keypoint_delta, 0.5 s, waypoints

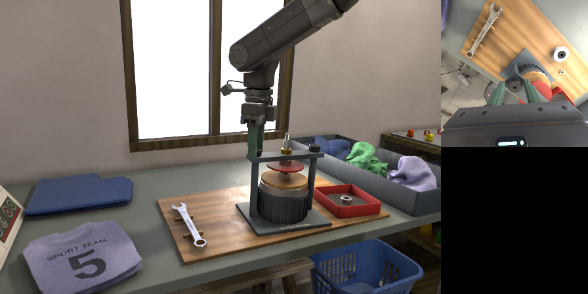R 92 214 731, 0 100 0, 41 0 91, 41. Base. Camera 423, 0 28 96, 100 -2 0

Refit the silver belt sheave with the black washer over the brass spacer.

R500480502500500500500500500 B500500500
